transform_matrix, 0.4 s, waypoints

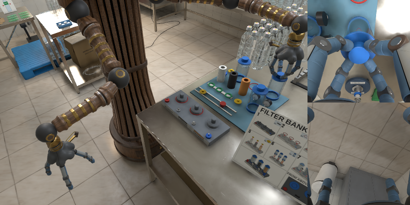R 625 -553 -7, 0 0 -100, 99 -17 0, 195, tips 0 -110 179, 109 0 179, 0 109 179, -109 0 179. L 748 678 182, 1 0 -100, -82 58 0, 35, tips 0 27 178, 27 0 178, 0 -28 178, -28 0 178. Base. Camera 1322 -325 924, -68 26 -69, 43 90 -8
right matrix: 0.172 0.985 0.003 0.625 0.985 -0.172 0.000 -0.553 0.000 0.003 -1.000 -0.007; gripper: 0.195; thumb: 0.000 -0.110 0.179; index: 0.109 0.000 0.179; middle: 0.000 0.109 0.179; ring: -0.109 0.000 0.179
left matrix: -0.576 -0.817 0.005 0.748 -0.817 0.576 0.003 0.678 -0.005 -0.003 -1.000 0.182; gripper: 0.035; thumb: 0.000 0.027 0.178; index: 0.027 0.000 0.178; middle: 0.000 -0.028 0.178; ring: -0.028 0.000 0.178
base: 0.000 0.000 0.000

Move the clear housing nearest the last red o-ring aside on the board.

right matrix: 0.172 0.985 0.003 0.625 0.985 -0.172 0.001 -0.553 0.001 0.003 -1.000 -0.007
left matrix: -0.576 -0.817 0.006 0.766 -0.817 0.576 0.003 0.677 -0.006 -0.003 -1.000 0.200; gripper: 0.020; thumb: 0.000 0.009 0.168; index: 0.000 0.000 0.162; middle: 0.000 -0.001 0.163; ring: -0.001 0.000 0.163
